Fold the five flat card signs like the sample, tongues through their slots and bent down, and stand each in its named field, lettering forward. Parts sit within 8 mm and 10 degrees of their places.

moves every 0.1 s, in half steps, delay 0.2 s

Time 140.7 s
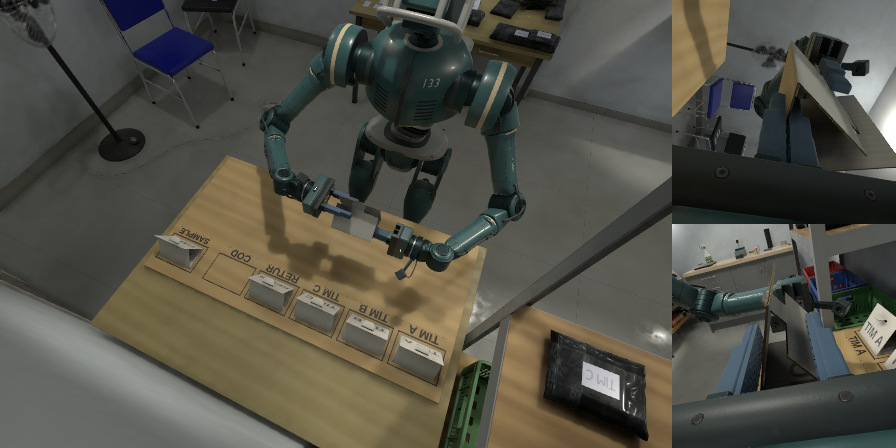C558 R509694382591500458458500409037e445706478 L516707375410500543500400500001e625713398

R496500491
R494500487
R494500487
R496500491
R497500495
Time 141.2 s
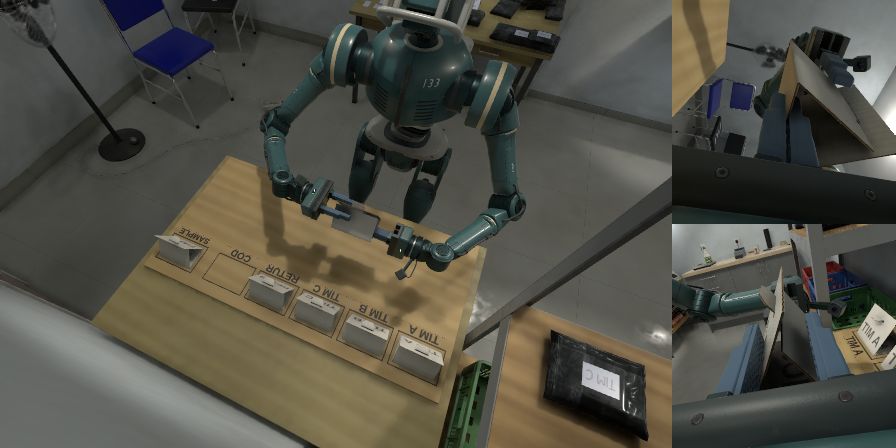C558 R508694380591500458458500409037e445706476 L516707375410500543500400500001e625713398

hold
R497498499 L500500500
R495492498498500501509 L497502499498500501500
R488478499496498502500e488484492 L495502494495496503500
R482464499496496506500 L492504488492490502500
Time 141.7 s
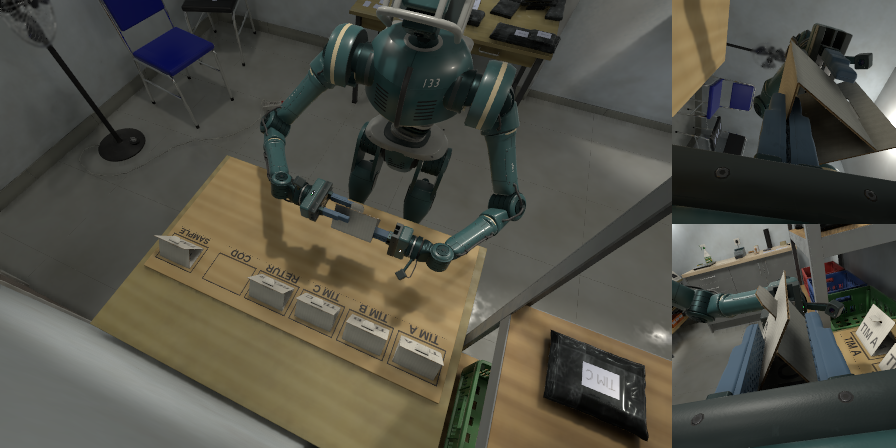C558 R508693379591500458458500409037e445706475 L516707375409500543500400500001e625713398

R475454498501506517500 L488506484487486501500
R472454496508518527466 L484508479486484502500
R479474492514530535500 L481510478486484504500
R487496491518540540500 L481510478486484504500
R496508491518544538500 L484510479486484502500
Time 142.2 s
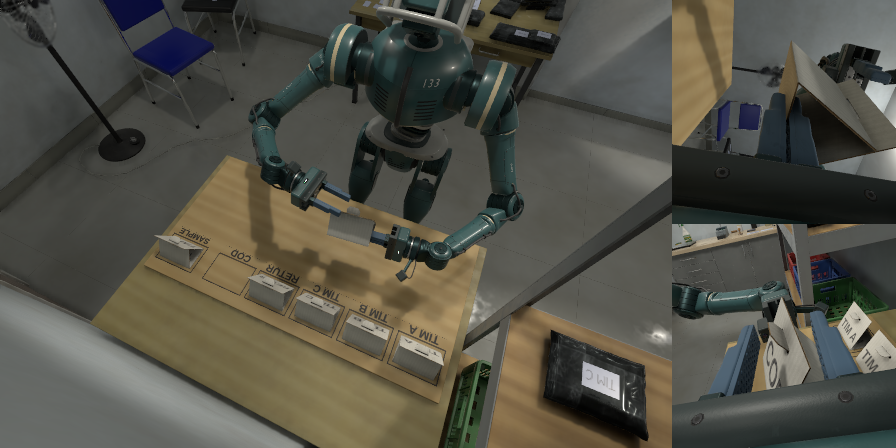C558 R502684378586515451451495413040e438696475 L513708371406502533501400510001e624714399

R499514494513542534500e470422496 L485508481487484501500e499504503
R499518494509542524500 L485508483488486503500e497504503
R497518493501544513500 L485508483488486503500
R497516495495546504500e518546496 L485508483490486502500
R496514495486548493500e540596506 L485508483490486502500
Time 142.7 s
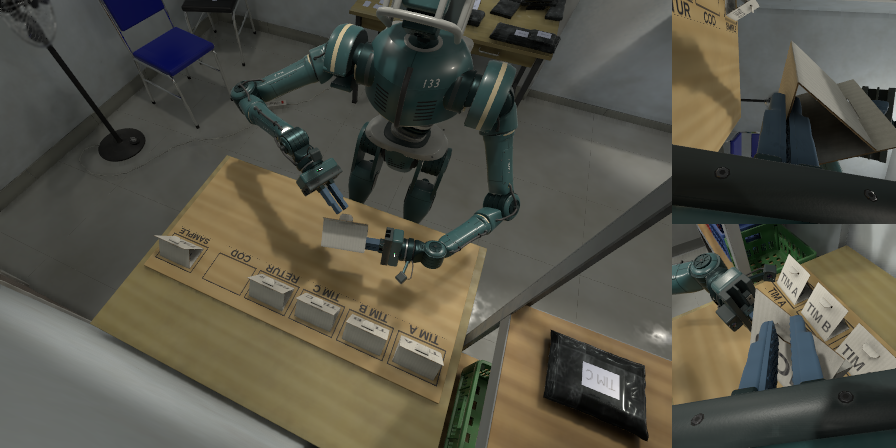C558 R501687376553544427424487436012e429677476 L508711366402502519502402522001e623716400

R491512495476552482500e561626518 L485510481487486501500
R487512495473556475500e575630525 L485510481486484502500
R480512496472556473500e591624526 L485510481486484502500
R480512496477546478500 L485508483490488502500
R481512498484534483500 L490506487494492501500
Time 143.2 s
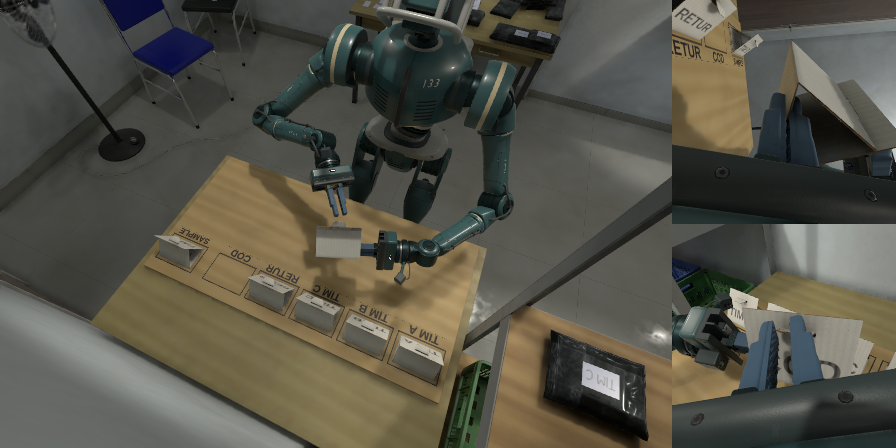C558 R499691375518525405403490479012e440700478 L504713361400501506501406533001e620718402

R486506498491520489500 L495502494496494502500
hold
hold
hold
R501502497 L500502500
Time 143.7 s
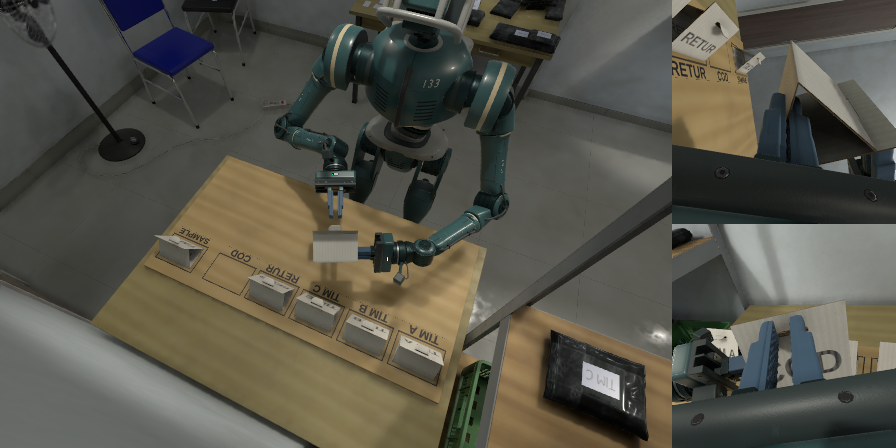C558 R496692375500514401400500500012e455716483 L502714359400500500500407537001e617720404

R500500487
R501500473
R500500467
R501502469
R499508483
R499516498
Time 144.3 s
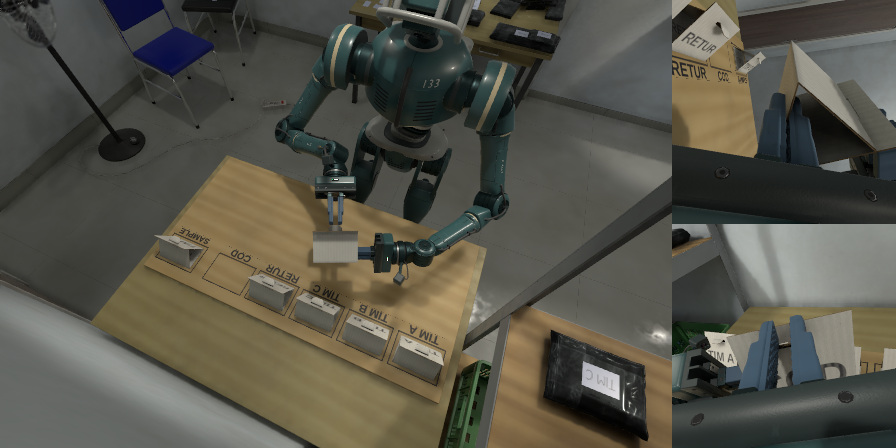C558 R496693369500514401400500500012e456716479 L502714359400500500500407537001e617720404

R500522509
R502522508
R502524504
R501526497
R499526494
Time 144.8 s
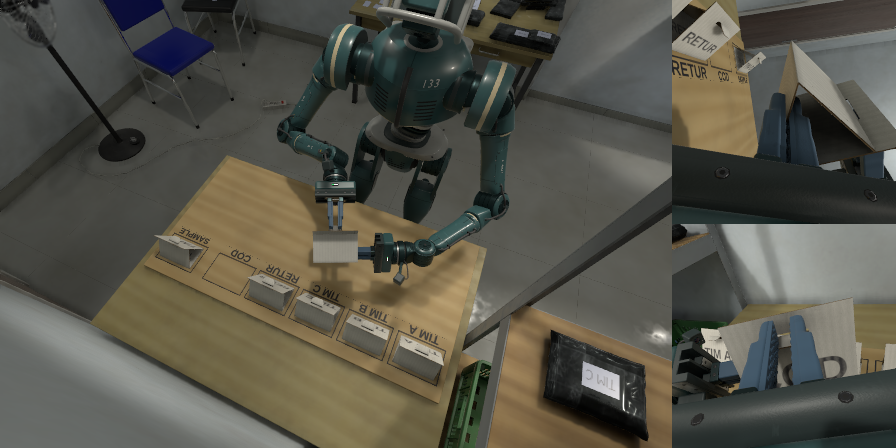C558 R496697369500513401400500500012e457718480 L502715359400500500500407537001e617720404

R499524489
R499514489
R498508492
R499502494 L498496505498502501500
R499498494503502501534e493492490
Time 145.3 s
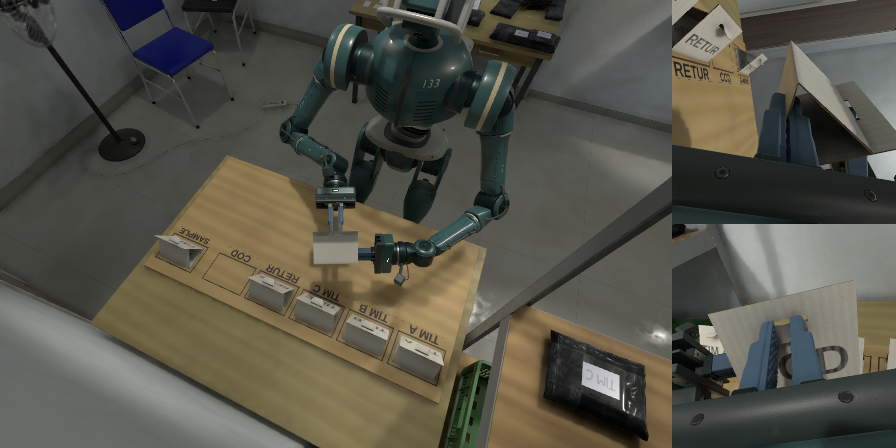C558 R496701367500513401400500500012e459719482 L502715358400501499499407537001e617720404

R500496496e493492490
R498498496e497496493
L496498506
hold
R505500497500498500500
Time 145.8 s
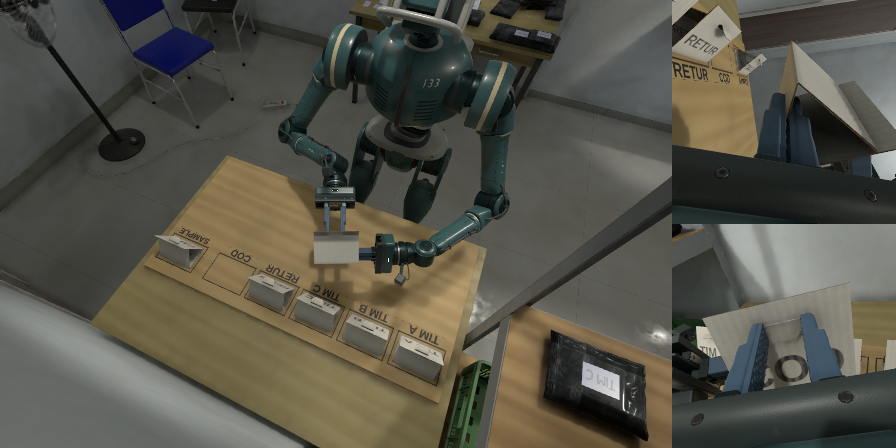C558 R496700367499514401400500501034e458718480 L503714358400500500500407537001e618720404

hold
R501498497
R501496497
R501496497
R501494497
